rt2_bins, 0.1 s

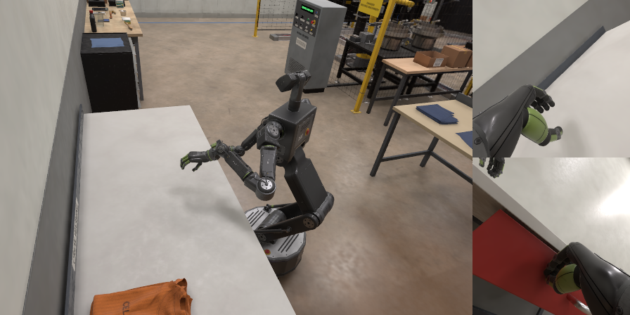R 519 94 736, 58 69 -43, 28 33 90, 0, tips 13 40 123, 22 47 123, 4 49 124, -12 50 122, -27 53 109. L 323 517 961, 35 23 -91, -75 -51 -42, 43, tips 15 -18 124, 21 -76 125, 4 -76 125, -12 -76 121, -28 -79 109. Base. Camera -594 1521 2001, 43 -69 -58, -81 -58 8

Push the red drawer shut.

0 127 125 128 126 129 128 255 128 128 128 128 128 128 128 128 128 128 128 128 128 128 128 129 129 128 128 128 128 139 128 128 128 128 128 128 128 128 128 128 128 128 128 128 128 128 128 128
